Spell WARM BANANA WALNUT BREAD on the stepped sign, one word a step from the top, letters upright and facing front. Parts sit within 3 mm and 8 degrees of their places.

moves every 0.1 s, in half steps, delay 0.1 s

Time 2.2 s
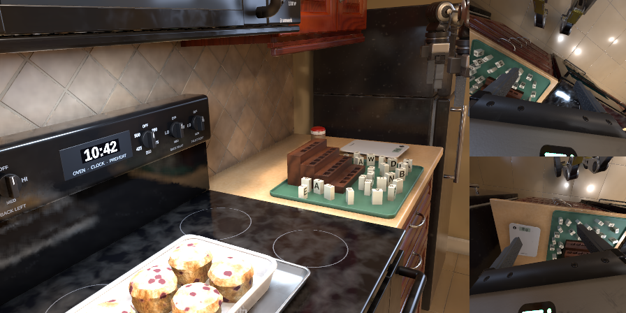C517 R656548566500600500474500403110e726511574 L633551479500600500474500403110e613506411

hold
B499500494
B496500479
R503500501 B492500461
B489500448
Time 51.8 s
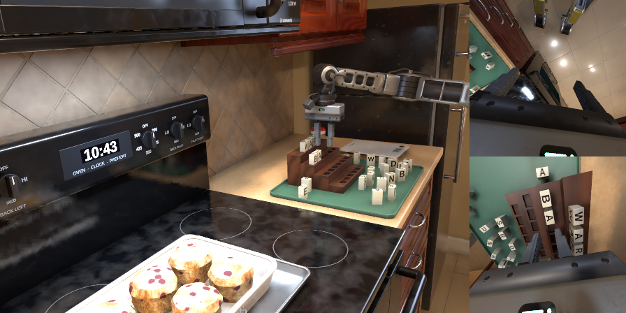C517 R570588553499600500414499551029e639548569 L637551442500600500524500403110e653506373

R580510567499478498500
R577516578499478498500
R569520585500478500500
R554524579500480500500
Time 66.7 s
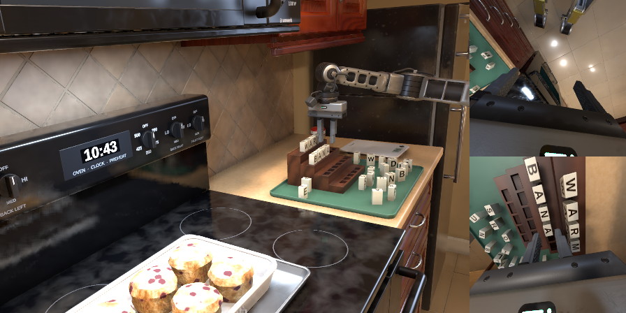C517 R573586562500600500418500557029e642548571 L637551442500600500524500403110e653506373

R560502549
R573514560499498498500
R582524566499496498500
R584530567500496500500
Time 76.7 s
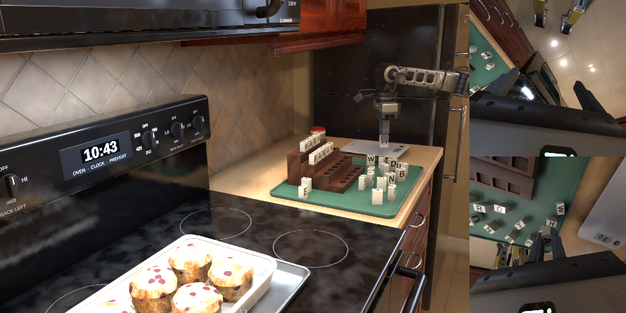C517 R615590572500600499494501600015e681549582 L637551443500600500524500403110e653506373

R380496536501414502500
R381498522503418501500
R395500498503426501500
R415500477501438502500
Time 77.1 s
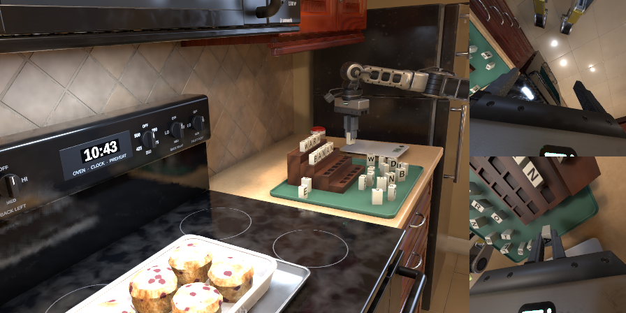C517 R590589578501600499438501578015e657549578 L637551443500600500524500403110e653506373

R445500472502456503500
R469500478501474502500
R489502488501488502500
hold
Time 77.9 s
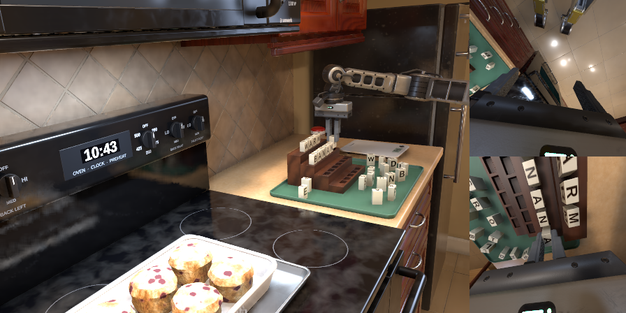C517 R579590573500600500418500557015e650550575 L637551443500600500524500403110e653506373

hold
R500504500
R500510500
R500516500
R501518502
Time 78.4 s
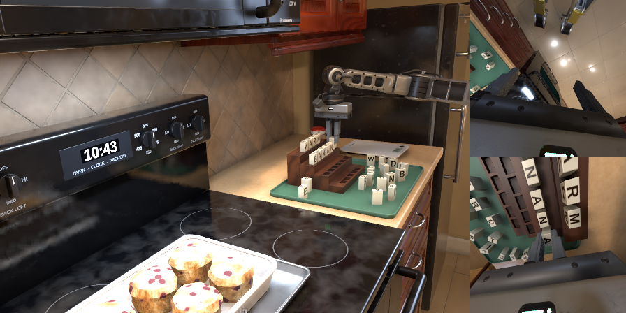C517 R579592573500600500418500557015e650550575 L637551443500600500524500403110e653506373

R501516502
R500510500
hold
R500504500
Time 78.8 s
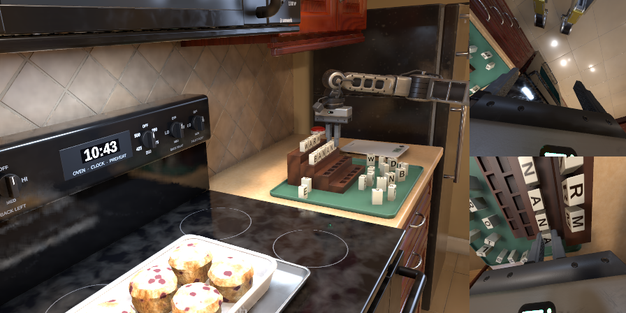C517 R579594573500600500418500557015e650550576 L637550442500600500524500403110e653506373

hold
hold
R500504500500500500514
hold
hold
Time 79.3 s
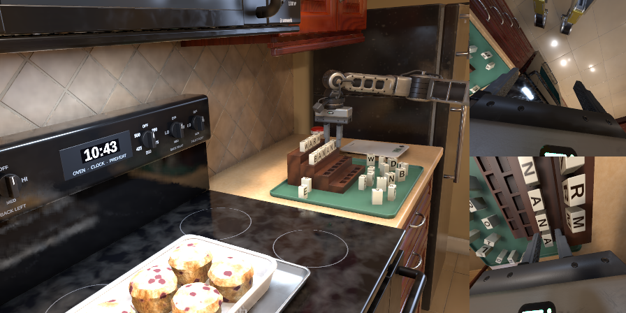C517 R579595573500600500418500557029e650550576 L637551443500600500524500403110e653506373

hold
R500484500
R500460500
R505452497500506500500
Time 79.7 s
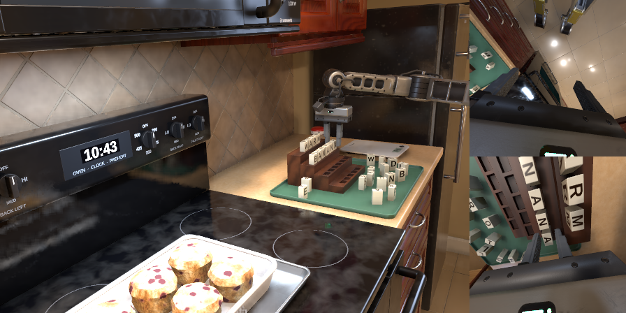C517 R579591573500600500418500557029e650550575 L637550443500600500524500403110e653506373

R516462488500516500500
R537480481500534500500
R563498473499556498500
R589514482500578500500e585502528
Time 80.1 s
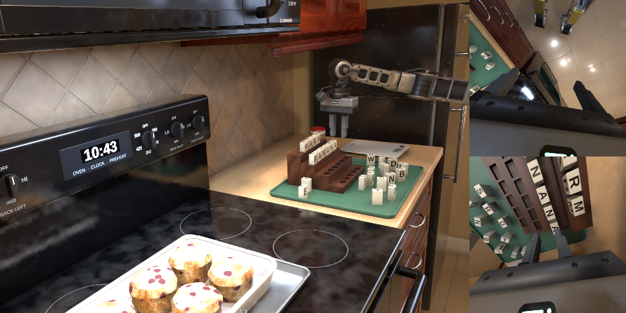C517 R587586570500600500435500576029e656549578 L637551442500600500524500403110e653506373

R611526501500596500500e612508526 Le501502502
R612534526499600498500
R590540545497592499500
R563546549499570498500
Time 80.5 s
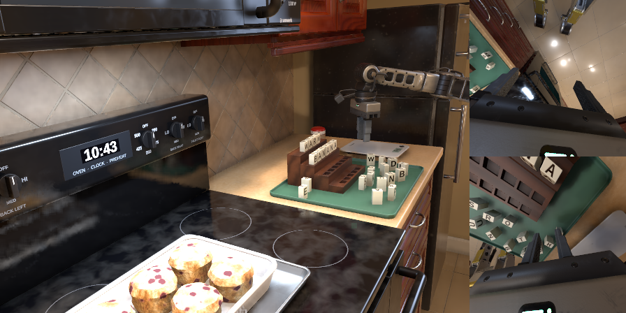C517 R608593574500600500497500600029e679550582 L637550443500600500524500403110e653506373

R538544538500546500500
R520540523500524500500
R508536509500510500500
R501528502e501506502
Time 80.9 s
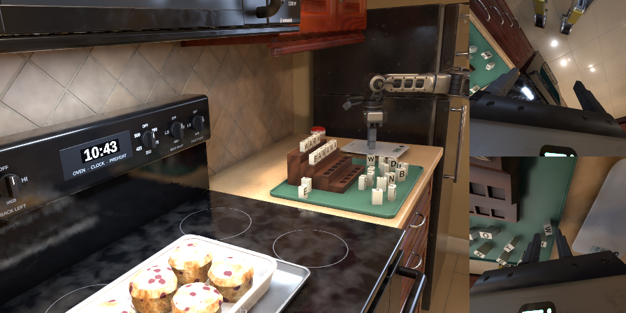C517 R614601579500600500520500598029e686549582 L637550443500600500524500403110e653506373

R498516501
R498506501
R500502500
hold
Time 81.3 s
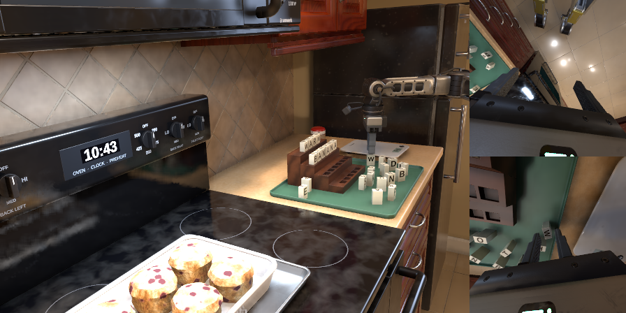C517 R614604579500600500520500598029e686550582 L637551442500600500524500403110e653506373

hold
R500504500500498500500
R499512498
R500526500
R500534500
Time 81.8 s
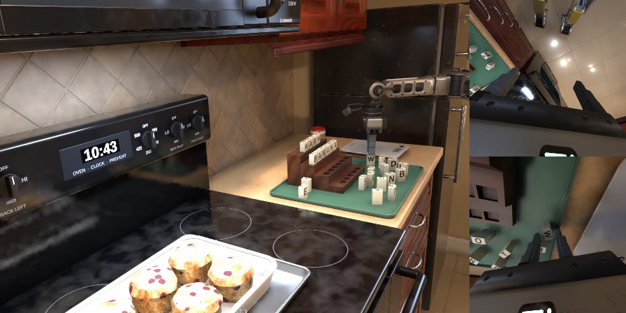C517 R614607579500600500519500598029e686550582 L637551442500600500524500403110e653506373

R500528500
R500514500500500500471
R500504500
hold
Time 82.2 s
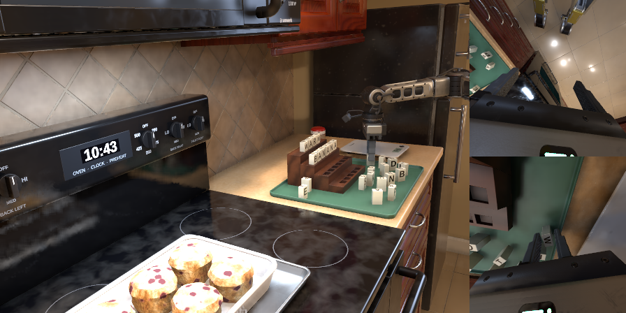C517 R614610579500600500519500598015e685550582 L637550442500600500524500403110e653506373

hold
R500498500
R500480500
R499460498500498500500
R491448492500494500500
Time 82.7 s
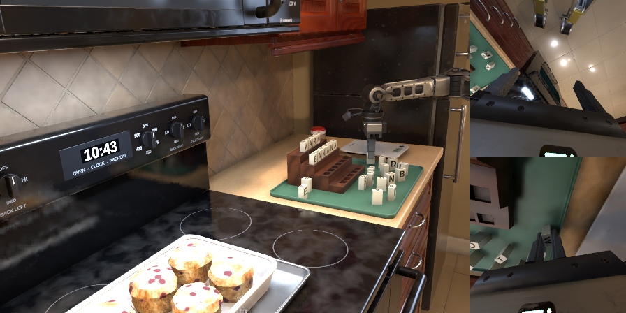C517 R614606579500600500519500598015e686550582 L637551443500600500524500403110e653506373

R479446480500486500500
R460452463500474500500
R442464446500460500500
R422478427499448498500
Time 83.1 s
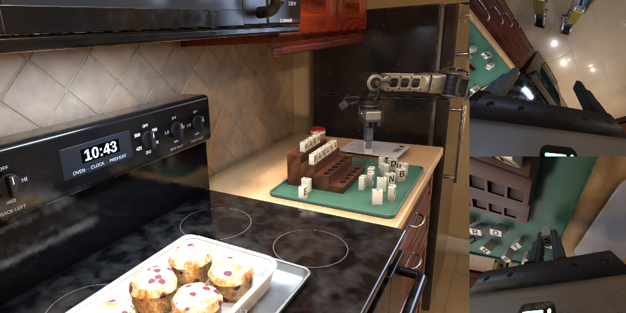C517 R606596572500600500500500600015e677549582 L637550443500600500524500403110e653506373

R410490415500440500500
R405500409500436500500
R405504409500436500500
R405506409498436501500
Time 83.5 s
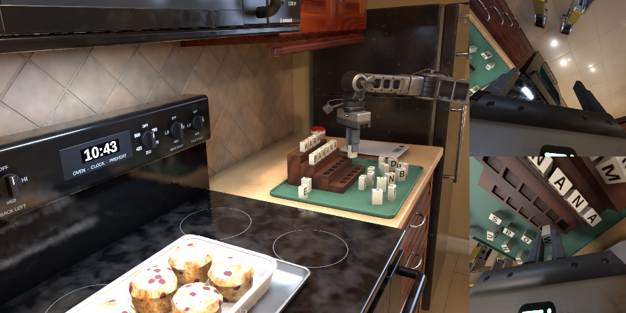C517 R586595553501600500456500590015e653550577 L637550443500600500524500403110e653506373

R408506412499438503500e400498449 Le502500499
R419502422501444502500
R431498436501454502500
R454500455498468501500
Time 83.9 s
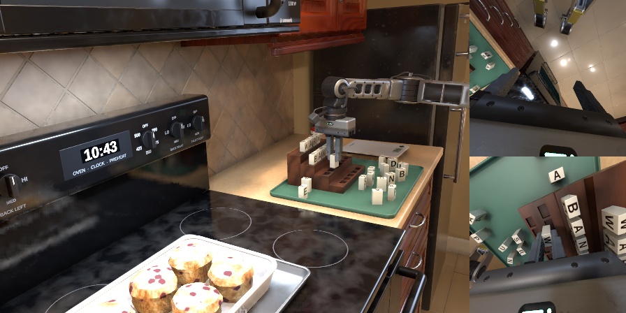C517 R569596537501600500423500564015e633550565 L637550442500600500524500403110e653506373

R471502473498480501500
R487502489
hold
R500504500
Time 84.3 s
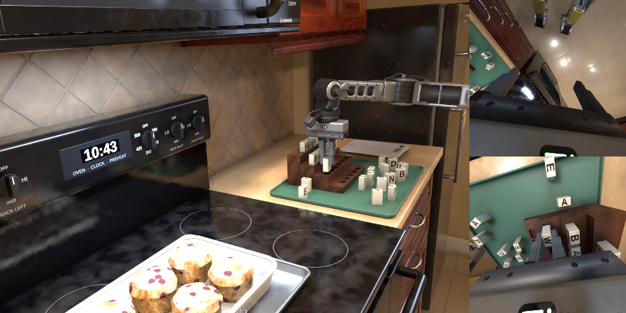C517 R565596533500600500418500557015e630550562 L637550443500600500524500403110e653506373

R501506502
hold
hold
hold
R502504499
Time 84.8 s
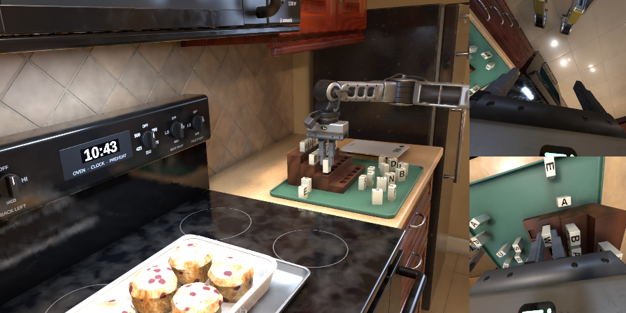C517 R565597533500600500418500557015e630550562 L637551443500600500524500403110e653506373

R502508499
R500514500
R500518500
R500518500500498500500
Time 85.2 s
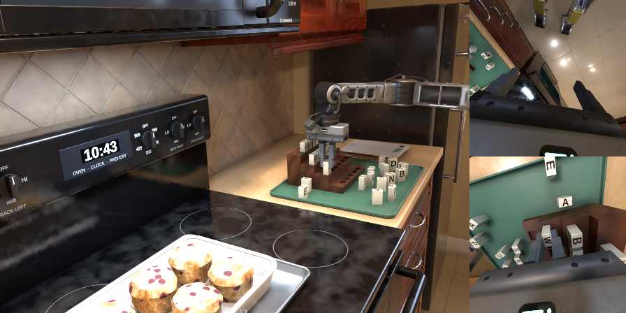C517 R565600533500600500418500557015e630551563 L637551443500600500524500403110e653506373

R500512500
hold
hold
hold
R500504500500500500514
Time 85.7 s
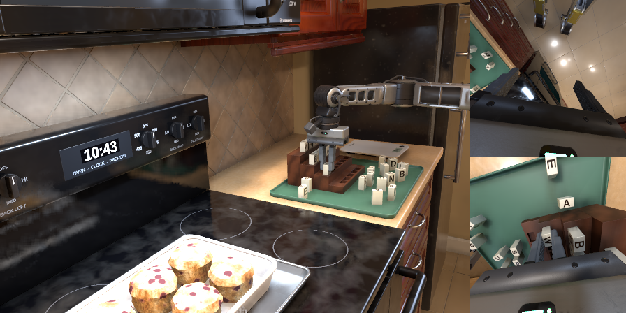C517 R565601533500600500418500557015e630552563 L637550442500600500524500403110e653506373

hold
hold
hold
R500484500
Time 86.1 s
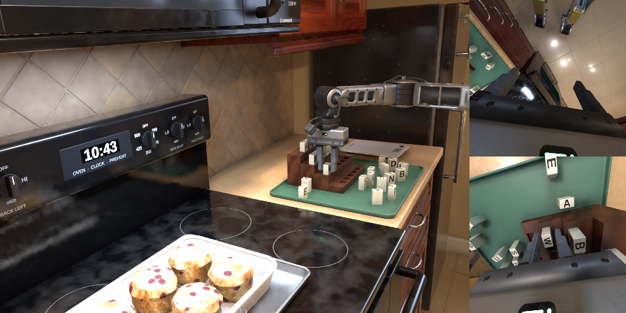C517 R565601533500600500418500557029e630552563 L637551443500600500524500403110e653506373

R500460500
R506450494500506500500
R516462488500516500500
R534484474500534500500
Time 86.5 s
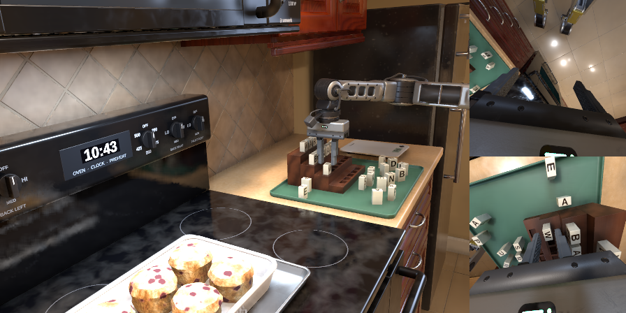C517 R566594532500600500419500559029e630550563 L637550442500600500524500403110e653506373

R554504453500556500500
R567520432500574500500
R573532417499584498500
R570538409499590498500e494506497
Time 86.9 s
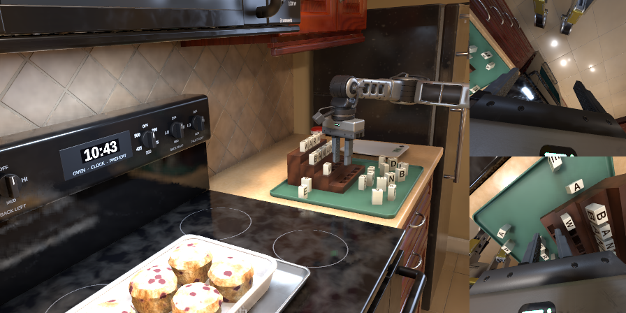C517 R578595521499600500452499588029e633551565 L637550443500600500524500403110e653506373

R561542410499586498500e483502487
R548538418500574500500
R533524440500554500500
R519508464499534498500
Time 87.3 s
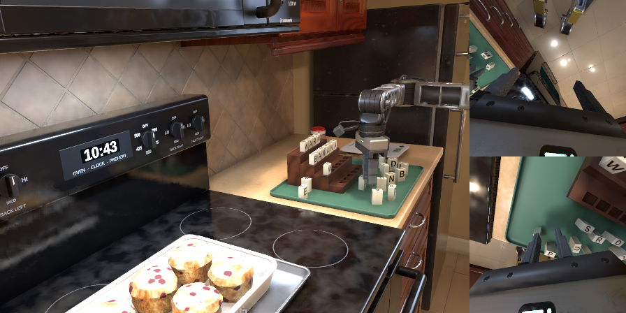C517 R590603503500600501507500600029e629552562 L637550442500600500524500403110e653506373

R507496484499516498500
R501494495
R500498500
R500504500
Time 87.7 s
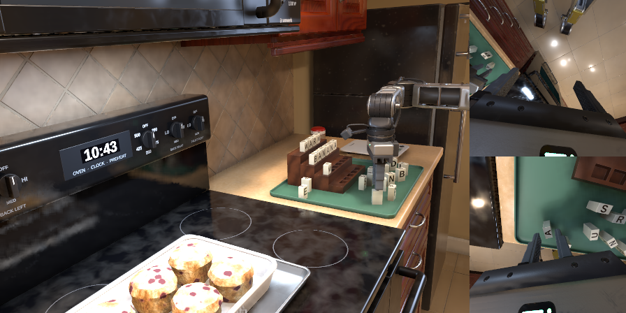C517 R591603500500600500518500598029e628552561 L637551443500600500524500403110e653506373

hold
hold
hold
R498504501500504500500
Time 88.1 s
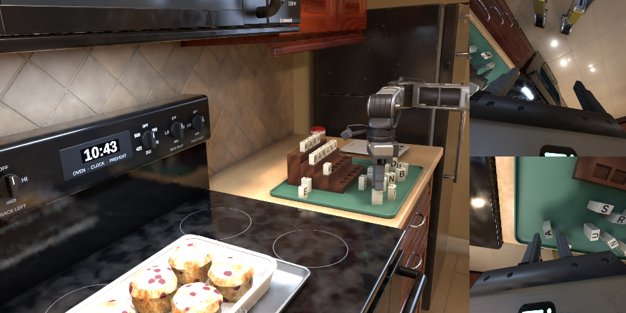C517 R591604500500600500518500598029e628552561 L637551443500600500524500403110e653506373

R498512501500506500500
R500526500
R500534500
R500528500
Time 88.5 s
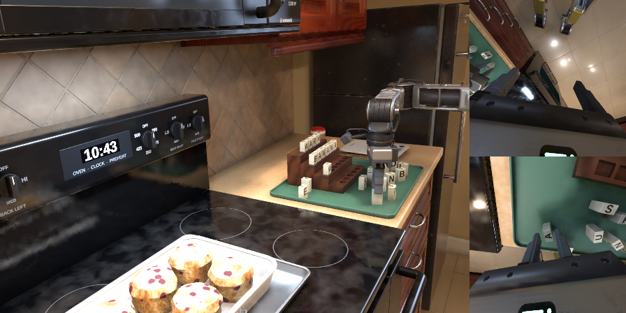C517 R591608500501600500520500598029e628554561 L637551443500600500524500403110e653506373

R500514500498500501471
R500506500
hold
hold
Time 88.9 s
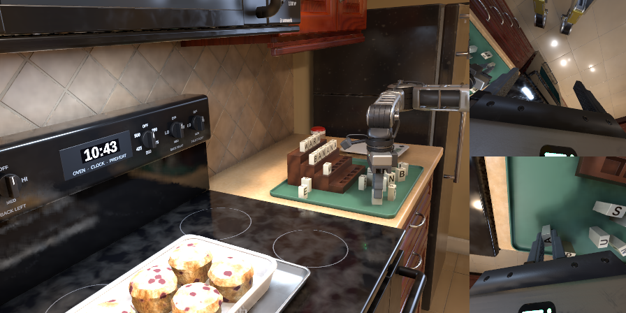C517 R591610500500600499520501598015e629554561 L637550442500600500524500403110e653506373

R500498500
R500484500
R499466503500502500500
R500454509500510500500
R500448521502522499500
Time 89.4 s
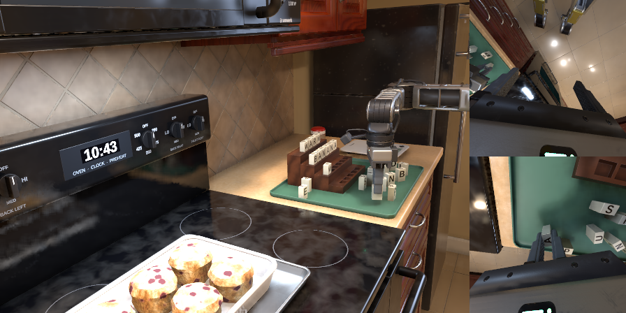C517 R591604501500600500523500597015e629553562 L637551442500600500524500403110e653506373

R498450540502546499500
R495456560500568500500
R493466580500588500500
R488472592500602500500
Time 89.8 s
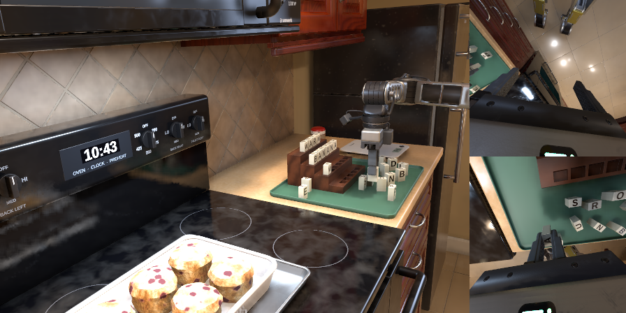C517 R590595513500600500565500576015e636550567 L637551443500600500524500403110e653506373

R478482595500610500500
R470490593502610499500
R453498584502610499500
R440502573502608499500e494496494
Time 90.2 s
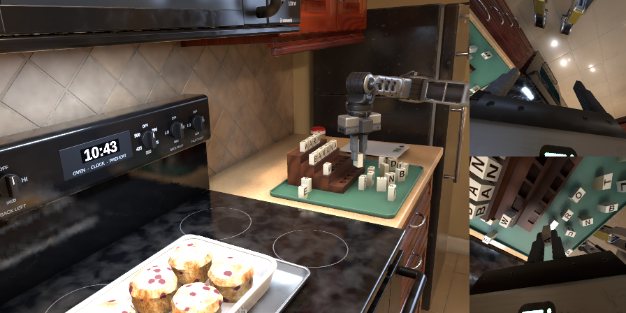C517 R584592532500600500600500505015e642550571 L637550443500600500524500403110e653506373

R436506550501596502500e477494483
R438508528501580502500e468498479
R453512511501556502500e469498478
R470512503501534502500e481500488
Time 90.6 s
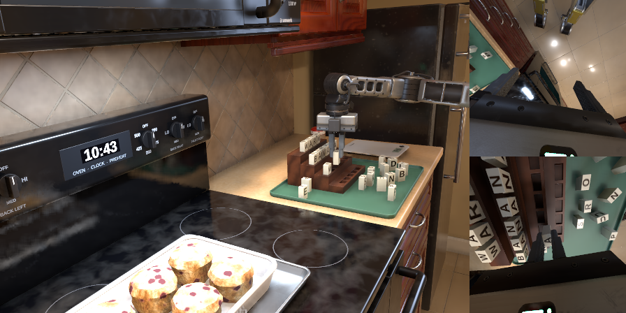C517 R571594540500600500586499448015e637549568 L637551442500600500524500403110e653506373

R487512501501514502500
R496512500500504500500
R499510498
hold
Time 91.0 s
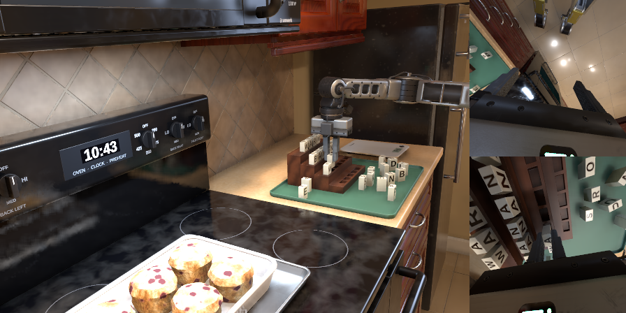C517 R569596540500600500582500443015e636550567 L637550443500600500524500403110e653506373

R502504499
hold
hold
hold
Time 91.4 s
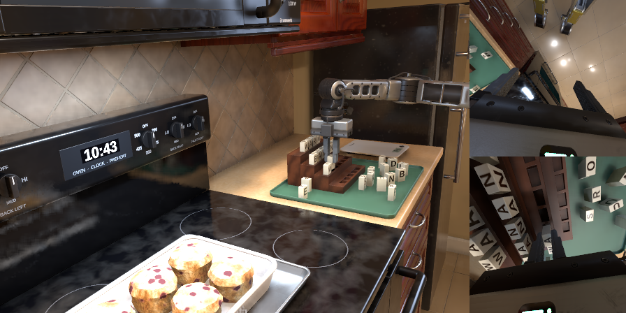C517 R570597540500600500582500443015e636550567 L637551443500600500524500403110e653506373

R498504501
R498508501
R500514500
R500518500
R500516500
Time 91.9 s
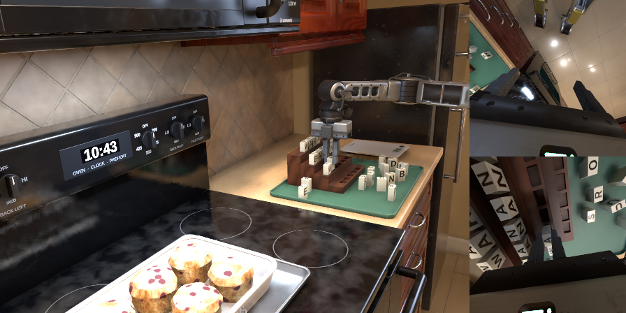C517 R569599540500600500582500443015e636551567 L637551443500600500524500403110e653506373

R500510500
hold
R500502500
hold
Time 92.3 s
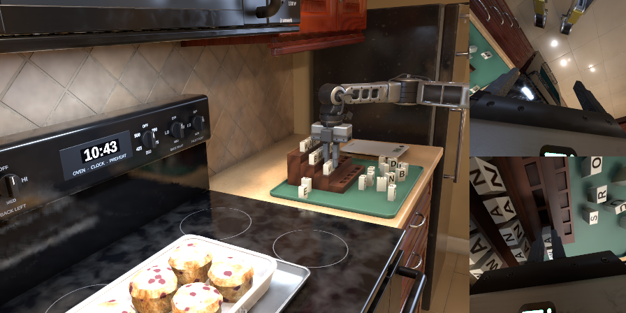C517 R569601540500600500582500443015e636551567 L637550442500600500524500403110e653506373

hold
R500502500500500500514
hold
hold
hold
